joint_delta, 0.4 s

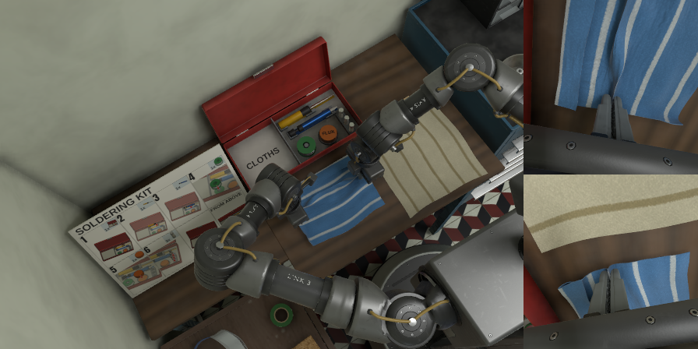R joints 101 -14 -117 88 -57 11 102, 450 92 15, 0 7 -100, -100 -1 0, 2. L joints 103 47 -122 118 -62 -1 69, 448 308 16, 0 -8 -100, -100 -1 0, 2. Torso joints 724. Base. Camera 76 415 1428, 35 -6 -94, -49 -86 -13

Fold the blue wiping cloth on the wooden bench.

R562518545532480572521498 L586508504534458593530499 B500500500
